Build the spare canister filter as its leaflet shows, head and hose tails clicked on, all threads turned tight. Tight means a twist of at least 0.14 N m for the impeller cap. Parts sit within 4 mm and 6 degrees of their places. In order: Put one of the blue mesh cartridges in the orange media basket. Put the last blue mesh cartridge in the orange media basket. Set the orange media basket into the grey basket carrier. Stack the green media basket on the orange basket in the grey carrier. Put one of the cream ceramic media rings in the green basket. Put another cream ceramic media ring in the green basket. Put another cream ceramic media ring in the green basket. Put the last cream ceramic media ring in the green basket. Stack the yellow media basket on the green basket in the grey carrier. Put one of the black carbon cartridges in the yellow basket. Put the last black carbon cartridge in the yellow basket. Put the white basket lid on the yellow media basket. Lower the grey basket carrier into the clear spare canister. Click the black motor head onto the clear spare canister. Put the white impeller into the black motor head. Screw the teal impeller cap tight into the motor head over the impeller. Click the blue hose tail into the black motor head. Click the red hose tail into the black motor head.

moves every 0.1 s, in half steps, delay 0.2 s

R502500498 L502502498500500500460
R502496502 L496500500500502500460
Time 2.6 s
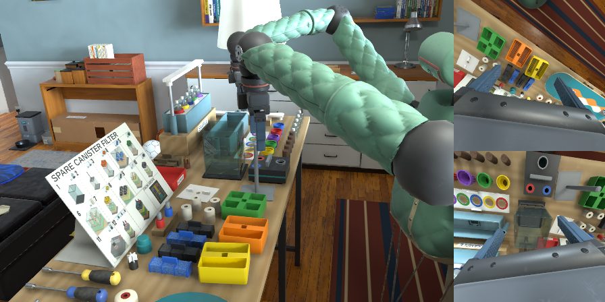C523 R508610619500600500508500400110e610548695 L515594492500600500508500400110e574562382

R499490510 L488498501500504500460
R492494525 L471508505500506500460
R486506543 L457528508500510500460
R481518552 L443548511500514500464e459524526
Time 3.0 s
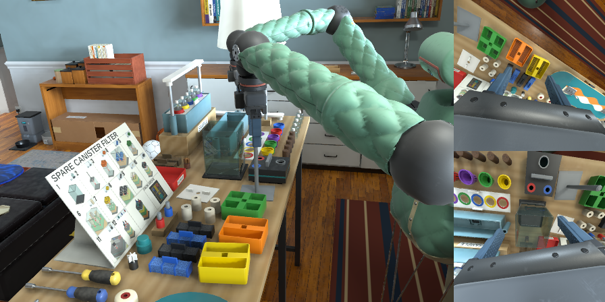C523 R507608621500600500508500400110e611548695 L512594492500600500505500400059e573562383

R481526554 L434562514500516502500e455530530
R486528543 L434568514502516502500e453536530
R491528533 L435572510502514500500e451540532
R496522520 L437576510500514500500e451540534
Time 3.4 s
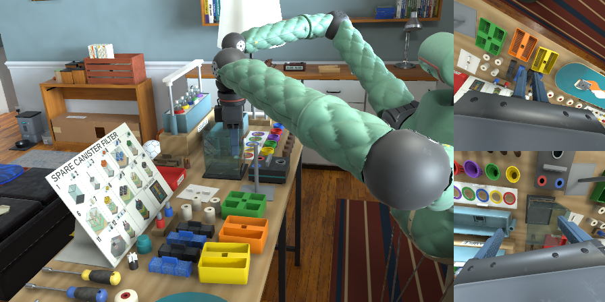C523 R503613633500600499508499400110e611553699 L499605495500600500495500400013e565566387

R499516508 L439578512500514502500e453542534
R502510502 L441580512502514502500e455544534
L443584511500512502500e457546534
L449584509500510502500e459544534
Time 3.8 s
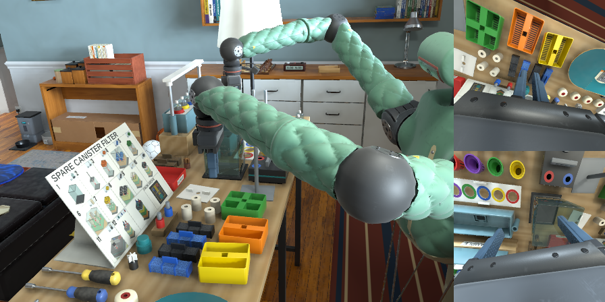C523 R501617637500600500508500400110e611557701 L484621498500600500484500401013e556575392

L453586510500510500500e461546532
L457586508500508500500e463548531
L465582507500504502500e469546525
L475570506502502502500e476536522
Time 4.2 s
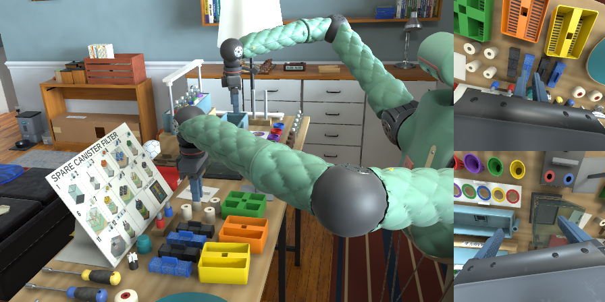C523 R501617637500600500508500400110e611557701 L472640501501600500476500403013e548584398

L486558501e480534516
L496540500e485526513
L500528498
L502514498
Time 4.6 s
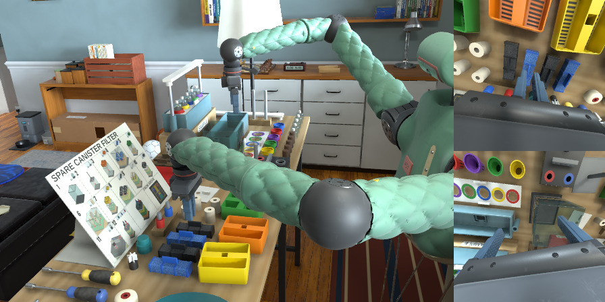C523 R501617637500600500508500400110e611557701 L467655502500600500475500403013e544592401

L502506498
hold
hold
hold
hold
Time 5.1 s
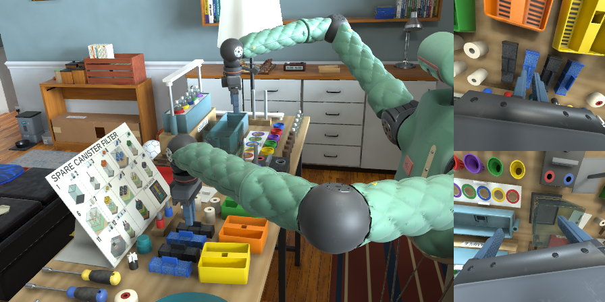C523 R501617637500600500508500400110e611557701 L467657502500600500475500403013e544594401

R504500496
R507500495 L504500496
hold
hold
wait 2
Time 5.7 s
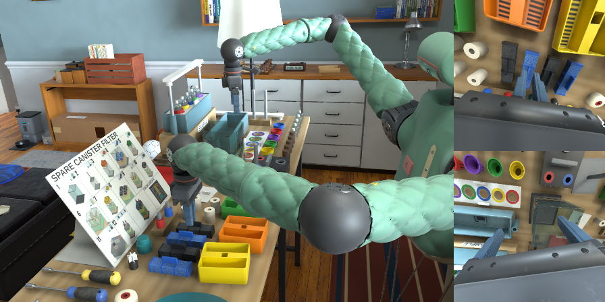C523 R502617636500600500508500400110e611557701 L467657502500600500475500403013e544594400

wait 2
L492510501
L480520504
L478530504498502500500
L484534504
L492534501
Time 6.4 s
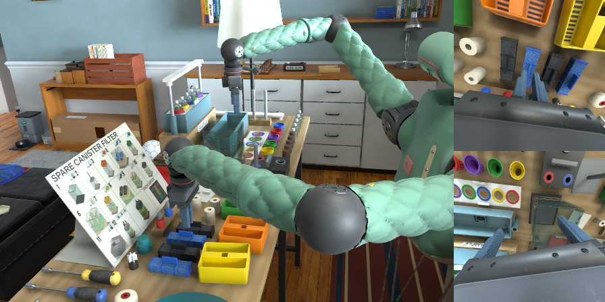C523 R502617636500600500508500400110e611557701 L464660503500600500475500403013e542595402

R504498498 L500532498
L504526496
L504516498
L502508498
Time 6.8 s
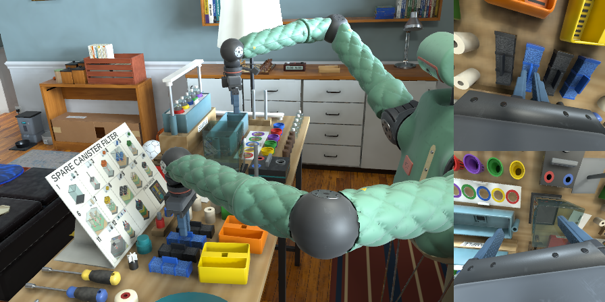C523 R502617636500600500508500400110e612557701 L462667503500600499474500403013e541599404

hold
hold
hold
hold
L502500498500500500487
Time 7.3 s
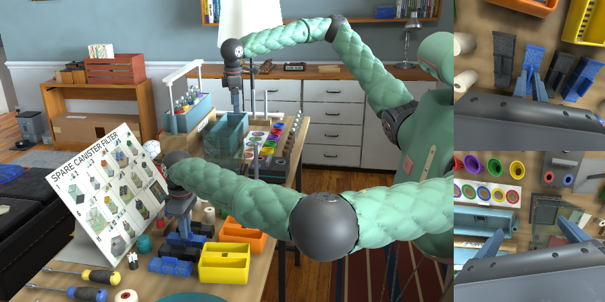C523 R502617637500600500508500400110e612557701 L462669503500600499474500403013e540600404

hold
hold
hold
L502492498
L502476498
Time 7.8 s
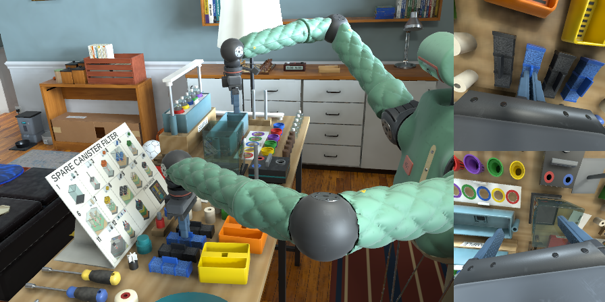C523 R502617637500600500508500400110e612557701 L462669503500600499474500403004e540600404

L502452498e499478512
L504430498e501466514
L512418497e505464509
L527418494e510466499
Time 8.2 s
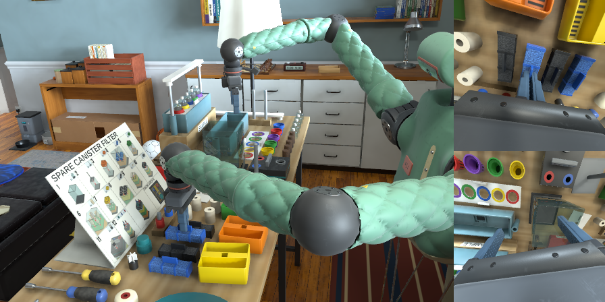C523 R502617636500600500508500400110e612557701 L462661503500600500474500403004e541597404

L549434489e517468486
L574450485
L592468483
L600488479
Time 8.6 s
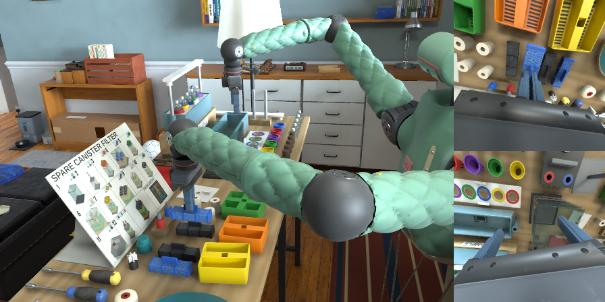C523 R502617637500600500508500400110e612557701 L470645502500600499474499403004e545588401

L598506481e530498457
L594518483e528502462
L578526485e519510472
L559534490e510516481
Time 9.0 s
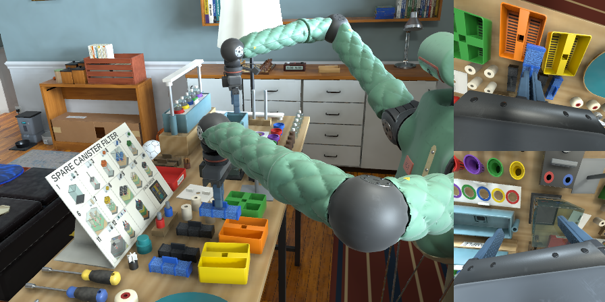C523 R502617636500600500508500400110e611557701 L490643498500600500474499404004e554586390

L537530493e503512490
L520524496
L508514497
hold
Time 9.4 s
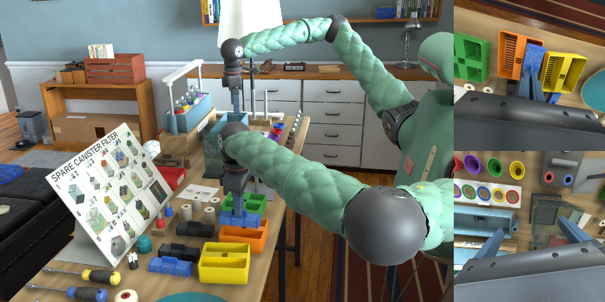C523 R502617637500600500508500400110e611557701 L501649496500600499474499404004e558587384

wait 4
L502502498
hold
hold
hold
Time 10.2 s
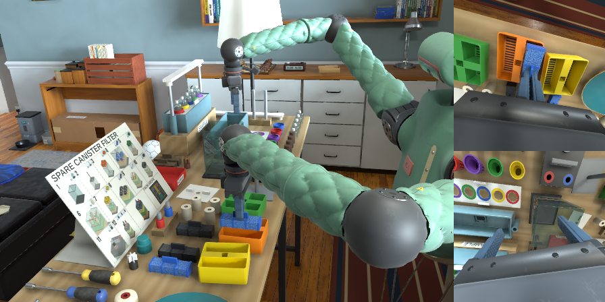C523 R502617636500600500508500400110e611557701 L502650496500600499474500403004e558588383

L502514498
L502528498
L502534498502500500500
L502532498
L502524496
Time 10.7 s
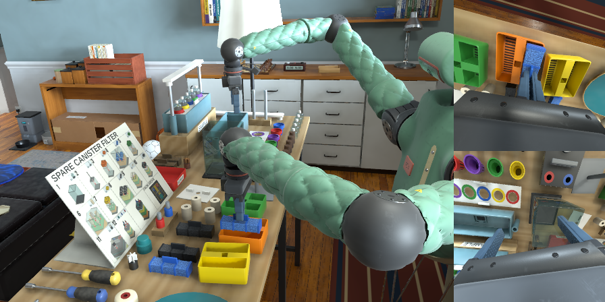C523 R502617637500600500508500400110e611557701 L502653496500600499474499403004e557590383

L502516496
L502508498
hold
hold
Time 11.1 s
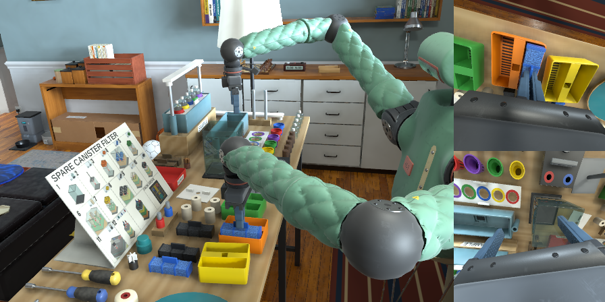C523 R502617636500600500508500400110e611557701 L502659496501600500474500403004e557593383

hold
L502516498
L502530498
L502538498e489512509
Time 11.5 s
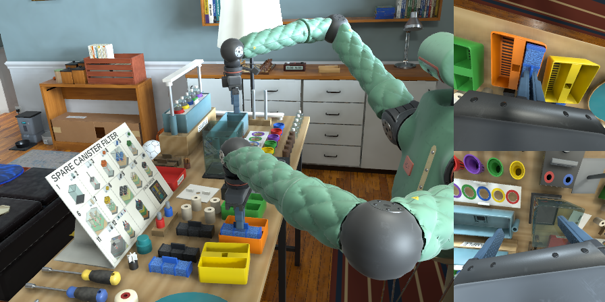C523 R502617637500600500508500400110e611557701 L501659496500600500474500403004e557593383

L502536498
L502526498
L502518498
hold
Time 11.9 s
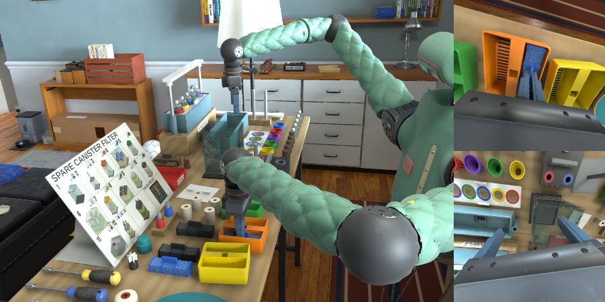C523 R502617636500600500508500400110e611557701 L502667496501600500474500403004e556595383

hold
hold
L502504498500500500510
L502504498500500500509
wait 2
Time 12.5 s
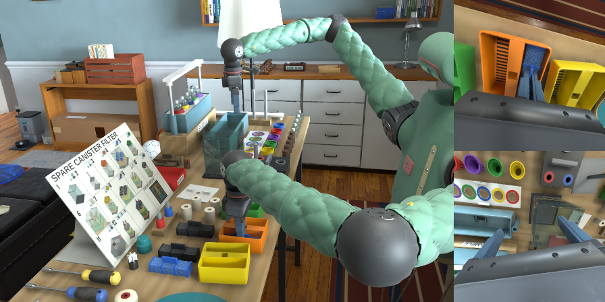C523 R502617637500600500508500400110e611557701 L502668496500600500474500404004e556596383

L504498498
L504484498
L500466498
L493452493
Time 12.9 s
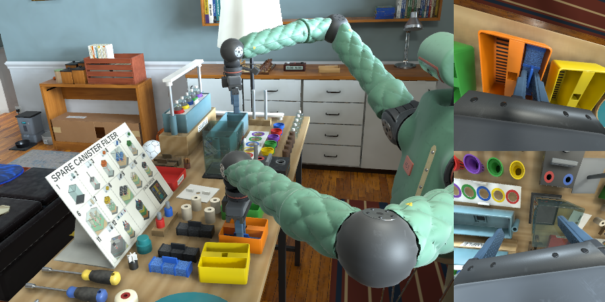C523 R502617636500600500508500400110e611557701 L502668496501600500474500404013e556596383

L481446486
L458450474e501480506
L435460462
L420470454
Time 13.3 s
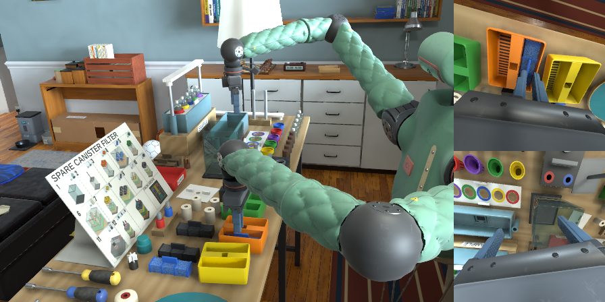C523 R502617637500600500508500400110e611557701 L499658495500600500474500404013e557593383

L416482452
L412492450e484506517
L412500450e482508518
L420508454e478512522
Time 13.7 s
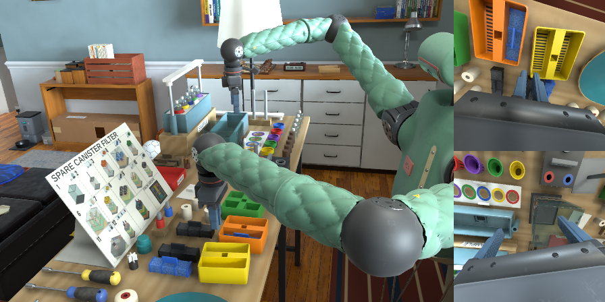C523 R502617636500600500508500400110e611557701 L483652486501600500474500404013e557592383

L430514459e478516522
L445520469e478518522
L460524476e480516520
L477522484
